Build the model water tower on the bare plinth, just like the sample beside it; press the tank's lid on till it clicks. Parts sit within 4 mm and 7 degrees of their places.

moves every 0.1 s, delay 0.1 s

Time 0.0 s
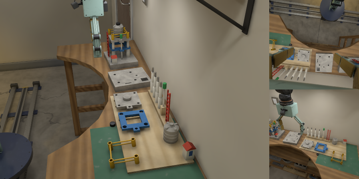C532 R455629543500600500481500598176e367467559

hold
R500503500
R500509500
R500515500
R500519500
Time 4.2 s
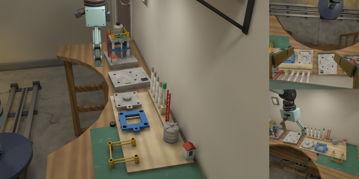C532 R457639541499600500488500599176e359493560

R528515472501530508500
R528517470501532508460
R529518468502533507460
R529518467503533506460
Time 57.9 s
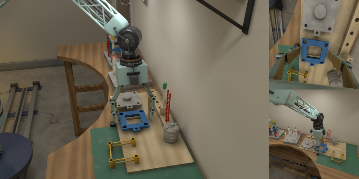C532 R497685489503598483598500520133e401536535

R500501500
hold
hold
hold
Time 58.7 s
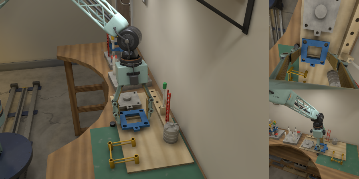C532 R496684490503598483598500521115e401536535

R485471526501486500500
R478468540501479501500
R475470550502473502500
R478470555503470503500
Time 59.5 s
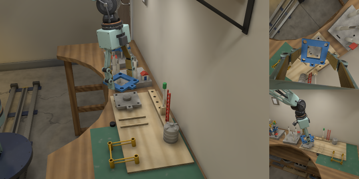C532 R483659524512599490564501577115e379507554

R502464558502470503500
R504470561502468501500
R504476563502468500500
R505486562502469498500
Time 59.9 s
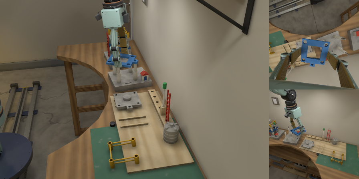C532 R483643553512599497515502599115e372500565

R505496559502471497500
R504507547502476497500
R503512533503483498500
R503513518503491498500
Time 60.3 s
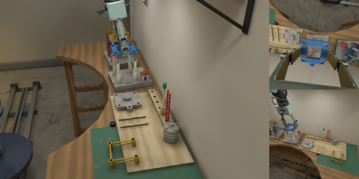C532 R484642576516599502476502597115e369498575

R502512508502496499500
R501508503
R500506501
hold
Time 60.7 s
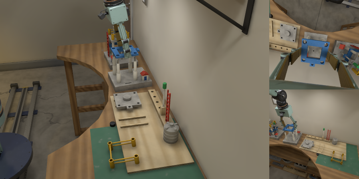C532 R485647580516599505470500595115e371499576

R501501500
hold
R500500500
hold
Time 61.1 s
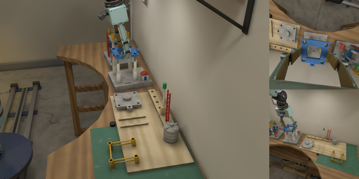C532 R485647580516599505470500596115e371500576

hold
hold
R500501500
R500502500
R499506500
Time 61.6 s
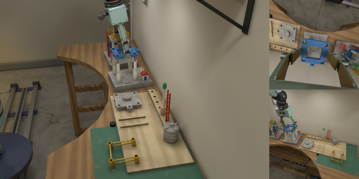C532 R485648580517599505470500596115e371500576

R499509500
R500511500
R500512500
R500513500
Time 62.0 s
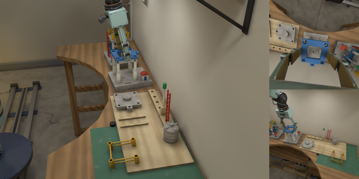C532 R484651580517599505470500596115e373501576

R500514500
R499516500
R500518500
R500520500
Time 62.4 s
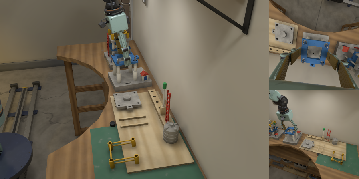C532 R484658580516599505470500596115e376503576

R499520500
R500517500
R500512500
R500507500
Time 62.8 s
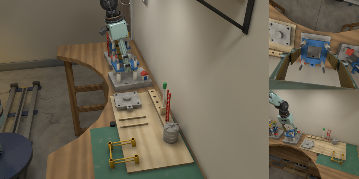C532 R484666580516599505470500596115e380507576

R500504500
hold
R500500500
hold
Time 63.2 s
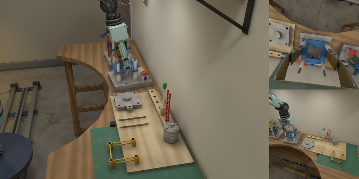C532 R484669580517598505470500596115e381508576

hold
hold
hold
R500501500500500500510
hold
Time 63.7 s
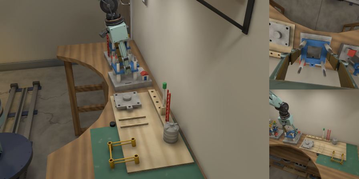C532 R484669580517598505470500596115e382508576

hold
hold
R499495500
R498487500
